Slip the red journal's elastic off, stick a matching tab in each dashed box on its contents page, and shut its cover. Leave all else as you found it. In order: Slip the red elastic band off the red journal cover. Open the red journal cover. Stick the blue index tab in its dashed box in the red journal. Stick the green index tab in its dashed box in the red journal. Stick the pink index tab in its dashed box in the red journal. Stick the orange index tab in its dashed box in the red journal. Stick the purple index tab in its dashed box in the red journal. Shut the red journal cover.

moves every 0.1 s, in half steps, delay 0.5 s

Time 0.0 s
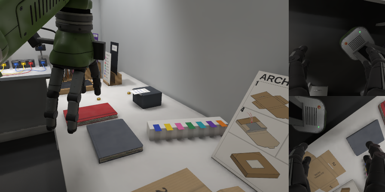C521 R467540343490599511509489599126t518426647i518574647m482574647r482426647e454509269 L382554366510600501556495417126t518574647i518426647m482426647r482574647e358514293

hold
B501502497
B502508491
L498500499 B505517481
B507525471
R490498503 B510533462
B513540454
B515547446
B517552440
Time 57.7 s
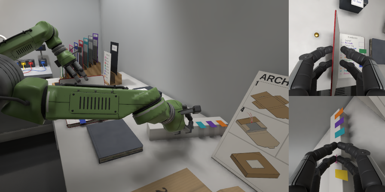C521 R538573393555551566511573433000t518495647i518508646m482506647r482493646e429525334 L429562467553585501546473416015t518515647i518485646m482485646r482515646e341533417

R395488535487492495500
R395494535489492496500
R395498535489492496500
R396500538491492497500e434516488 Le502498501
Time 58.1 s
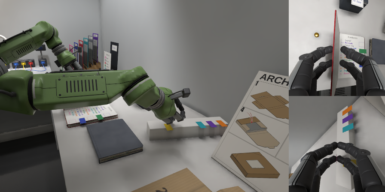C521 R523567397554557562518564425000t518496647i518508646m482506647r482493646e416525335 L429562467553585501546473416015t518515647i518485646m482485646r482515646e341533417

R395502540491492497500e439520485
R394504537490494499500e445522483 Le500498500
R394504537490494499500t500502498
R394510537491492497500
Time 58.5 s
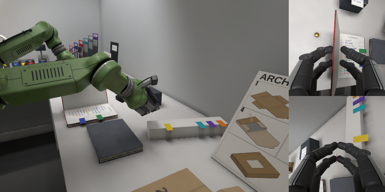C521 R504565404553561559523557421000t518496646i518508646m482506647r482493646e399526333 L429562467553585501546473416015t518515647i518485646m482485646r482515646e342533417

R394510537491492497500t500502499
R395512535488492498500
R395516534488492498500i500497499
R397518530488492498500
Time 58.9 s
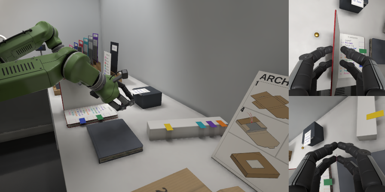C521 R482565412552564557528550418000t518496646i518508646m482506647r482493646e387530329 L429562467553585501546473416015t518515647i518485646m482485646r482515646e341533417

R399522522488490498500
R408524508488490498500
R423528497488490498500
R445526487488490498500
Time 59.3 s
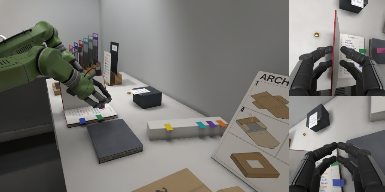C521 R460568420551567554533542416000t518495646i518508646m482506647r482493646e381529325 L429562467553585501546473416015t518515647i518485646m482485646r482515646e341533417

R467522484490492499500
R487512489494496498500
hold
hold
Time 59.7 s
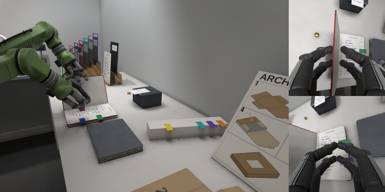C521 R439573424549571551539534414000t518495646i518508646m482506647r482493646e378529321 L429562467553585501546473416015t518515647i518485646m482485646r482515646e342533417

hold
hold
hold
R499500496
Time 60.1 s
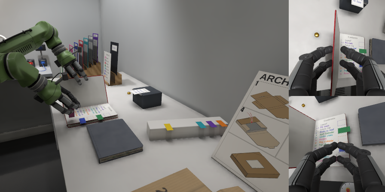C521 R433577422548573548544528414000t518495646i518508646m482506647r482493646e378529319 L429562467553585501546473416015t518515647i518485646m482485646r482515646e342533417

hold
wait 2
R498506495496500499500
R497514490491500497500
R501516485487500494500e502514505 Le500498500
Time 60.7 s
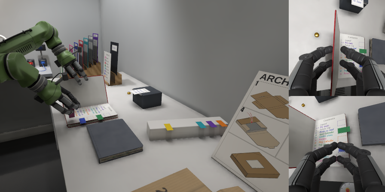C521 R434577421548573548544528414000t518495646i518508646m482506647r482493646e378529318 L429562467553585501546473416015t518515647i518485646m482485646r482515646e342533417

R506512483484500492500e502518507 Le500496500
R505514485482500492500
R503514491481500489500
R502516494482500490500
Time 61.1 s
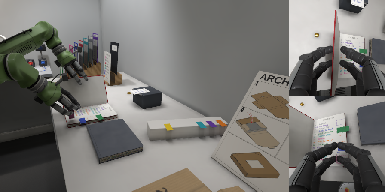C521 R433579420549574546544525414000t518495646i518508646m482506647r482493646e378529319 L429562467553585501546473416015t518515647i518485646m482485646r482515646e342533417

R501516496486500493500
R499512497489500494500
R498508499493500495500
R499512497
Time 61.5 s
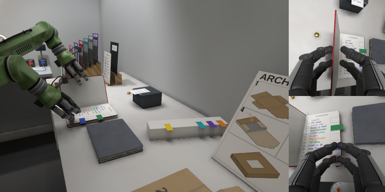C521 R435582417553576536545511411000t518495646i518508646m482506647r482493646e379532321 L429562467553585501546473416015t518515647i518485646m482485646r482515646e341532417

R499518497498500499500
hold
hold
R499514496
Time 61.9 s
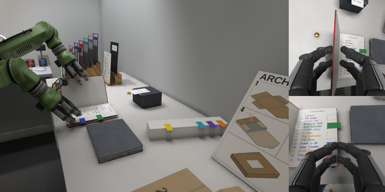C521 R435585417557577530545501411000t518495646i518508646m482506647r482493646e379532324 L429562467553585501546473416015t518515647i518485646m482485646r482515646e341532417

hold
hold
R498512493
R501512492t500497500i500502500m500500499r500497501
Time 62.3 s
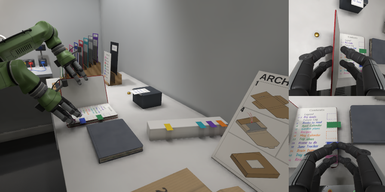C521 R435586417558576530545500411000t518495646i518508646m482507647r482494645e380533325 L429562467553585501546473416015t518515647i518485646m482485646r482515646e341532417

R501512490t500486501i500511501m500511500r500488502
R502512488t500480500i500517500m500518500r500482501
R503512486t500483500m500518500r500481502
R503508486m500517500r500479504
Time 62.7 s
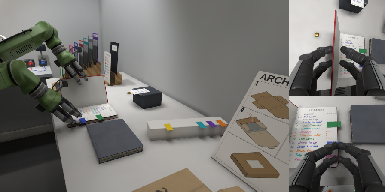C521 R435586417557576530545501411000t518495646i518508646m482507647r482494645e380533324 L429562467553585501546473416015t518515647i518485646m482485646r482515646e341532417

R502506488m500517500r500476505
R502506488i500501500m500517500r500474506
R502506488m500513501r500474506
R503508491m500499501r500477505
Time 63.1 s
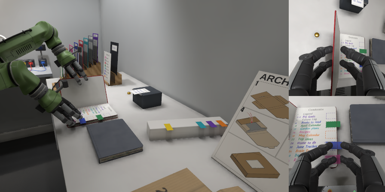C521 R436587416557576530545500411028t518478647i518522646m482515646r482490642e379533324 L429562467553585501546473416015t518515647i518485646m482485646r482515646e341532417

R503508492m500494501r500479505
R502508494r500480504
R502506494r500482504
R502504494
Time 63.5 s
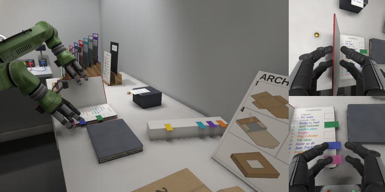C521 R437586414557577529545500411035t518475646i518525646m482532646r482478644e379533322 L429562466553585501546473415015t518515647i518485646m482485646r482515646e341532417

R502502494r500486503
R501498496r500491502
R501494498r500494502
R499488502r500498501
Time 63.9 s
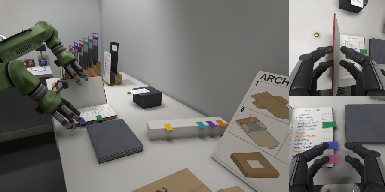C521 R437586413557577530546501411035t518475646i518525646m482526647r482469647e379532321 L429562467553585501546473416015t518515647i518485646m482485646r482515646e341532417

R494488513r500506500
R488494523r500512498
R489504519r500512497
R494512506r500509498
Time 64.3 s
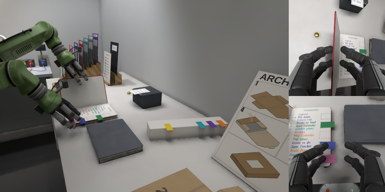C521 R437585412557577529546500411035t518475646i518525646m482525647r482461649e378532320 L429562467553585501546473416015t518515647i518485646m482485646r482515646e341532417

R498516499
R499518497
R499514497r500501500
R499512496
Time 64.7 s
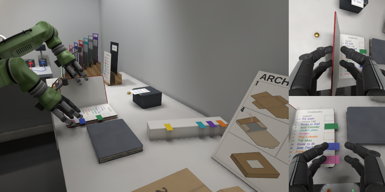C521 R436584416557577529545500411035t518475646i518525646m482525647r482470648e379532323 L429562467553585501546473416015t518515647i518485646m482485646r482515646e341532417

R499502496
R499488496t500502500i500498500m500497500r500501501
R500464494m500497499r500502500
R500442494t500505499i500493498m500492498r500507498
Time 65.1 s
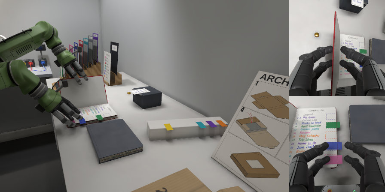C521 R436586416557576530545501411035t518475646i518525646m482525647r482476646e379533324 L429562467553585501546473416015t518515647i518485646m482485646r482515646e341532417

R501432490t500509497i500488496m500487496r500513496
R504434489t500499500i500501500m500501500r500499500
R503458492t500501500i500498500m500499500r500502500
Rt500497502i500504503m500506503r500495503
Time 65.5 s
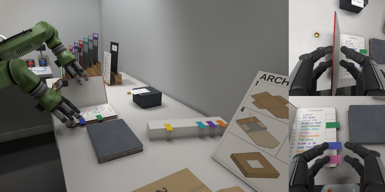C521 R436581416557577529545500411032t518476646i518524646m482523646r482477646e379532323 L429562467553585501546473416015t518515647i518485646m482485646r482515646e341532417

Rt500500501
Rm500502501r500498501
Rr500499500
L499498497500502500500 B500499501
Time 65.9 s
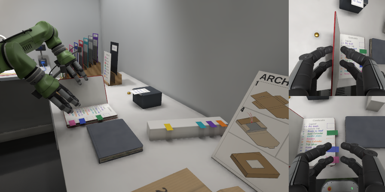C521 R436571414557577529546500411025t518479646i518519645m482518645r482481645e379529322 L429562467553585501546473416015t518515647i518485646m482485646r482515646e341532417

B501497503
L501498496500502500500 B502496506
L504500495500504500500 B503495508
L505500493500504500500 B503493510
L504500495500504500500 B504491512
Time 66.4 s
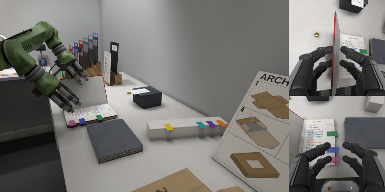C521 R436571414557577529545500411026t518479647i518521647m482521647r482479647e379528322 L429562467553585501546473415015t518515647i518485646m482485646r482515646e342532417

L505498493500506500500 B505490514
L505498491500508500500 B505489516
L505498491500508500500 B506488518
L505498493501508498500 B506488519
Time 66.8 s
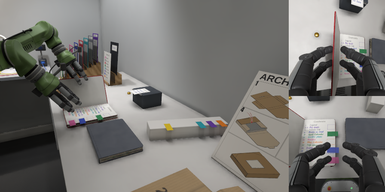C521 R437571415557577530547500412026t518479647i518521647m482521646r482479647e382528322 L429562467553585501546472415015t518515647i518485646m482485646r482515646e343532416

L507498492501508498500 B507487520
L507498492500508500500 B507486521
L505498491500508500500 B507485522
R501498498 L505498491500508500500 B507485522
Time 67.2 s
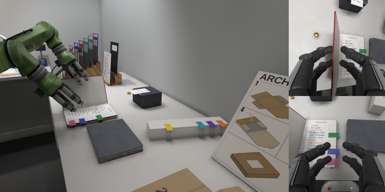C521 R438571416555577533552500414026t518479647i518521647m482521646r482479647e387528321 L429562467553585501545472415015t518515647i518485646m482485646r482515646e345532414

L506500489500508500500 B507485522
L507498492500508500500 B507485522
L507498492500510500500 B507486522
L505498491500510500500 B507486521
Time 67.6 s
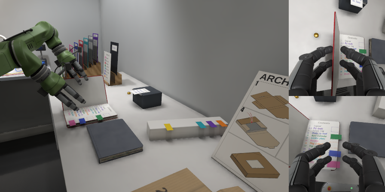C521 R439571418553577536556500417026t518479647i518521647m482521646r482479647e395528320 L429562467553585501545472415015t518515647i518485646m482485646r482515646e347532411

L505500491500508500500 B507486520
L505500493500508500500 B507487519
L505498493500506500500 B506488518
L505498493500506500500 B505489516
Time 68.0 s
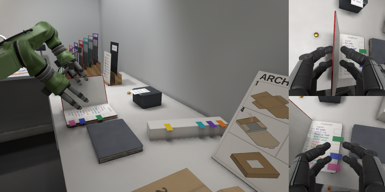C521 R441570421551577539561500421026t518479647i518521647m482521646r482479647e403528320 L429562467553585501546472416015t518515647i518485646m482485646r482515646e350531408

L505498493500506500500 B505490515
L502498494500506500500 B504491513
L501498496500504500500 B503493511
L501498496 B503494508
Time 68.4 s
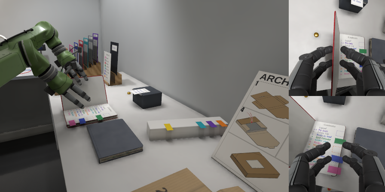C521 R442570423548577542566500425026t518479647i518521647m482521646r482479647e410528320 L429562467553585501545472415015t518515647i518485646m482485646r482515646e353531406

L501498496501502498500 B502496506
B501497504
hold
hold
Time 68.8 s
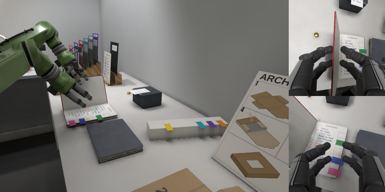C521 R443570424546577544569500428026t518479647i518521647m482521646r482479647e415528320 L429562467553585501546472415015t518515647i518485646m482485646r482515646e355531405

hold
R513492498500504500500t500494500i500506500m500506500r500494500e500504506
R532484498499510502500t500489500i500512500m500511500r500489500e500512513 Le502500501
R556480496499512502500t500484500i500517500m500516500r500484500
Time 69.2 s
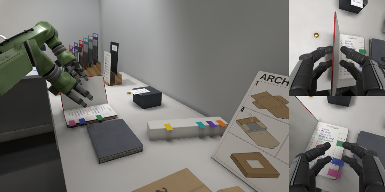C521 R444570425546577545570500429026t518479647i518521647m482521646r482479647e417528320 L429562467553585501546472416015t518515647i518485646m482485646r482515646e356531404

R576478495499514502500t500483500i500518500m500518500r500482500
R594478490497516501500t500482500i500519500m500519500r500481500
R606480488497516501500t500486500i500515500m500516500r500484500
R611484486500514500500t500491500
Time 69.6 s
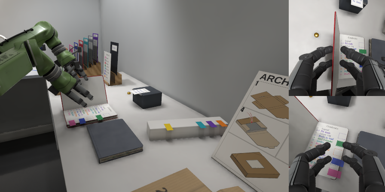C521 R445570425546577544569500427031t518476647i518523647m482523647r482477647e417530321 L429562467553585501546472416015t518515647i518485646m482485646r482515646e356531404

R615486487500512500500
R615490485500512500500
R617492486500512500500
R615492485501512498500
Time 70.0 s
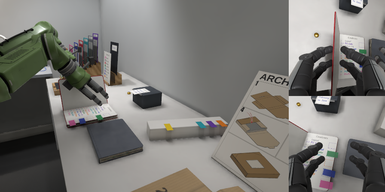C521 R463565424549578538561500421073t518455647i518544647m482543647r482456647e418529326 L429562467553585501546472416015t518515647i518485646m482485646r482515646e356531404

R615492485501512498500
R615496485501512498500
R615496487501512498500
R615496485499512497500
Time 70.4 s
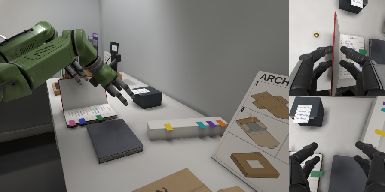C521 R488563421552579533553500415085t518449647i518550647m482551647r482449647e423528333 L429562467553585501546472416015t518515647i518485646m482485646r482515646e356531404

R615498487501512498500
R615500487501512498500
R613502486501512498500
R613502484501514498500
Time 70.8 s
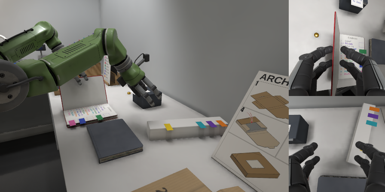C521 R513562417554579528546500411085t518449647i518550647m482551647r482449647e434527341 L429562467553585501546472416015t518515647i518485646m482485646r482515646e356531404

R613506484501514496500
R613512484501514496500
R607518484501516496500
R592526485501518496500
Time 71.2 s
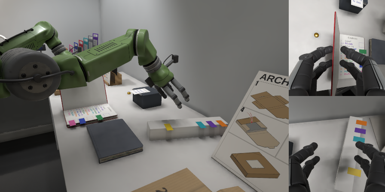C521 R538562414557579523538500407085t518449647i518550647m482551647r482449647e448523349 L429562467553585501546472416015t518515647i518485646m482485646r482515646e356531404

R574536488501516496500
R544538490502514494500
R519534494502510494500
R501520498501506496500
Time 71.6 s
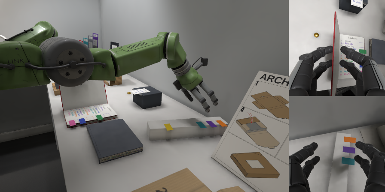C521 R566565410560578516526500403085t518449647i518550647m482551647r482449647e465516355 L429562467553585501546472416015t518515647i518485646m482485646r482515646e356531404

hold
R497498501
hold
hold
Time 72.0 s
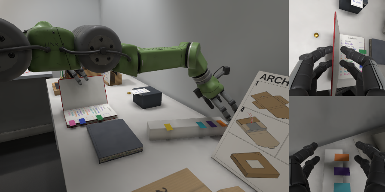C521 R577573407563577510516500401085t518449647i518550647m482551647r482449647e474513358 L430562467553585501546472416015t518515647i518485646m482485646r482515646e356531404

hold
R496498499
R496512501 Le500488500
R496538505499500502500
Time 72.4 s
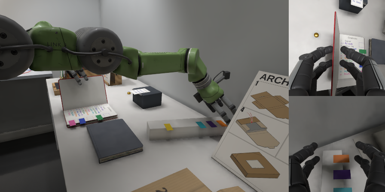C521 R577574407564576510515500401085t518449647i518550647m482551647r482449647e474513359 L429562467553585501546472416015t518515647i518485646m482485646r482515646e356531404

R495544507
R495530507
R495510507
R495498509
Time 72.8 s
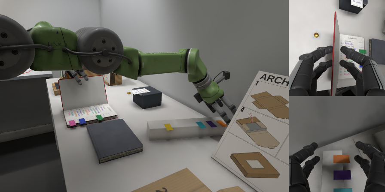C521 R577575408564576510515500401085t518449647i518550647m482551647r482449647e474513359 L429562467553585501546472416015t518515647i518485646m482485646r482515646e356530403

R495490507
R495480507
R496474505504500499500e495502496
R497470501512500502500e493512485
